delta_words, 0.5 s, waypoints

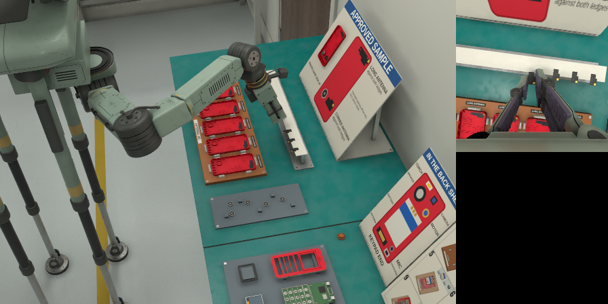R 84 1127 1313, 36 93 11, 29 -1 -96, 13. Base. Camera 1203, -4 70 72, 100 5 0

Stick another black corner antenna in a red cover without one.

R left 84 up 1 away 36 tipnear 5 ccw 33 tipleft 8 close 9 B500500500
